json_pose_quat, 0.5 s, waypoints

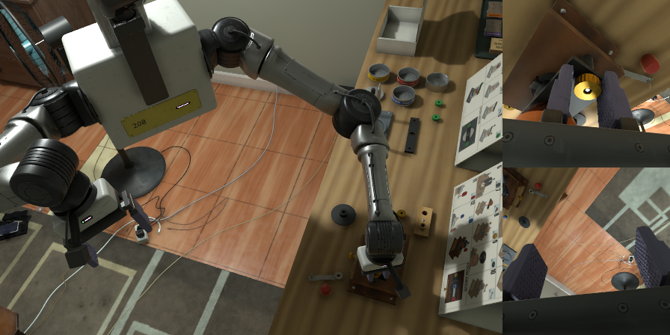R 522 -168 587, 18 19 -96, 4 -98 -18, 94. L 621 317 135, 0 0 -100, -28 -96 0, 29. Camera 980 -41 1202, -60 17 -78, 42 90 -14
{"right": {"position": [0.522, -0.168, 0.587], "rotation": [0.094, -0.991, -0.011, -0.094], "gripper": 0.094}, "left": {"position": [0.621, 0.317, 0.135], "rotation": [0.001, 0.990, -0.143, 0.000], "gripper": 0.029}}

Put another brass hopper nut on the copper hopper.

{"left": {"position": [0.628, 0.332, 0.155], "rotation": [0.001, 0.993, -0.122, -0.001]}}
